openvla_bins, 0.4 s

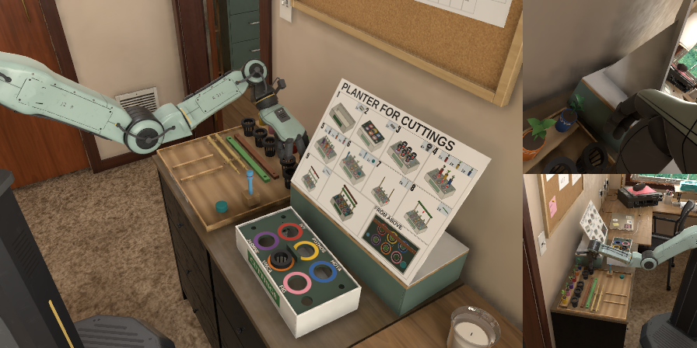R 85 -45 1286, 4 82 57, 67 40 -63, 56, tips 20 18 149, 31 93 150, 9 94 149, -14 49 80. Base. Camera 1604, -2 -80 -60

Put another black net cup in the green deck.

129 138 135 129 128 128 125 128 128 128 128 128 128 128 128 128 128 128 128 128 128 128
